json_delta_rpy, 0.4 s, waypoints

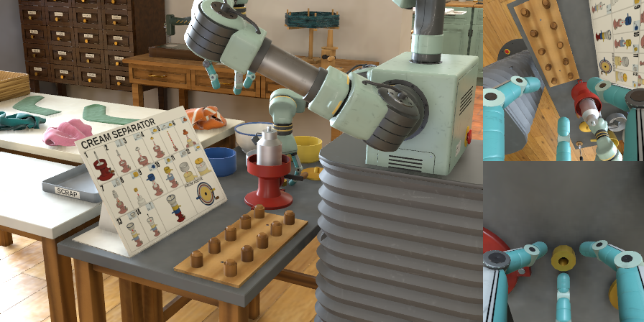R 488 -287 10, 0 0 -100, -48 -88 0, 47, tips 0 -32 147, 27 16 146, -28 16 147. L 437 108 382, 0 0 -100, 98 19 0, 67, tips 0 42 146, 36 -21 146, -36 -21 147. Base. Camera -263 1374 675, 45 -84 -32, -88 -47 0

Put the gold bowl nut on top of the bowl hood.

{"right": {"position": {"x": 0.6, "y": 0.2, "z": -1.1}, "grip": 0.22, "thumb": {"thumb_x": 0.0, "thumb_y": 12.0, "thumb_z": 0.0}, "index": {"index_x": -10.0, "index_y": -6.0, "index_z": 0.0}, "middle": {"middle_x": 10.0, "middle_y": -6.0, "middle_z": 0.0}}, "left": {"position": {"x": 0.0, "y": 0.1, "z": 0.0}, "grip": 0.48, "thumb": {"thumb_x": 0.0, "thumb_y": 0.2, "thumb_z": 0.0}, "index": {"index_x": 0.3, "index_y": 0.3, "index_z": 0.0}, "middle": {"middle_x": -0.4, "middle_y": -0.6, "middle_z": 0.0}}, "base": {"forward": 0.0, "left": -0.1, "turn_left": 0.0}}
